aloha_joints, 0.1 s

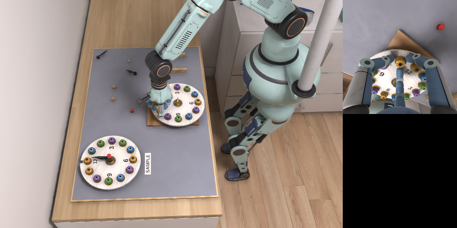R joints -25 39 96 -3 40 111, 478 228 68, 0 1 -100, 10 -99 -1, 31, tips 0 -23 146, 20 12 147, -21 12 147. Torso joints 309. Base. Camera 469 1031 1126, -3 -59 -81, -100 4 0
[-0.435, 0.687, 1.670, -0.051, 0.697, 1.940, 0.22, 0.000, -0.023, 0.146, 0.020, 0.012, 0.147, -0.021, 0.012, 0.147, 0.309, 0.000, 0.000, 0.000]

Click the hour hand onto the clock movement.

[-0.435, 0.675, 1.671, -0.050, 0.709, 1.940, 0.22, 0.000, -0.024, 0.147, 0.020, 0.012, 0.147, -0.020, 0.012, 0.147, 0.309, 0.000, 0.000, 0.000]
